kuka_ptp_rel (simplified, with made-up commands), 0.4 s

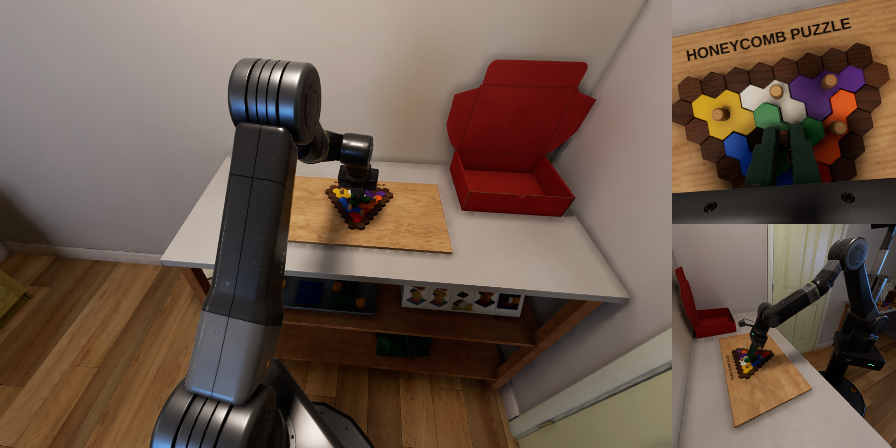R joints 55 53 67 1 37 -3, 396 -599 53, 22 -30 -93, -80 -60 0, 11. Torso joints 432. Camera -108 -57 656, 53 -47 -71, -66 -75 0

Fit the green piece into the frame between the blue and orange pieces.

PTP_REL {A1 -0.05, A2 0.97, A3 0.22, A4 -0.12, A5 -1.11, A6 0.28}
GRIP(0.0)
